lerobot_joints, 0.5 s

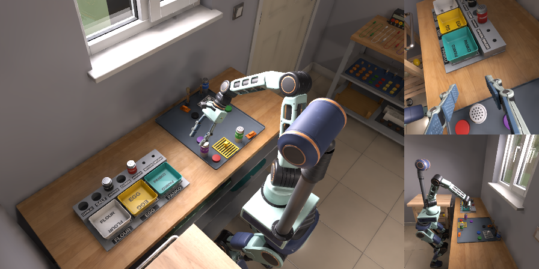R joints 54 28 44 112 24 52 -110, 478 28 165, 11 60 -79, 99 -16 1, 60. Torso joints 309. Base. Camera -187 792 1364, 42 -50 -76, -74 -67 4
{"j1.pos": 54.1, "j2.pos": 28.2, "j3.pos": 43.8, "j4.pos": 112.1, "j5.pos": 23.9, "j6.pos": 51.9, "j7.pos": -110.0, "grip.pos": 44, "t1.pos": 309.3, "forward.pos": 0.0, "left.pos": 0.0, "turn_left.pos": 0.0}

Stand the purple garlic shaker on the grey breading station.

{"j1.pos": 57.1, "j2.pos": 31.8, "j3.pos": 41.6, "j4.pos": 111.5, "j5.pos": 20.9, "j6.pos": 53.3, "j7.pos": -115.2, "grip.pos": 44, "t1.pos": 309.3, "forward.pos": -0.1, "left.pos": 0.0, "turn_left.pos": 0.0}
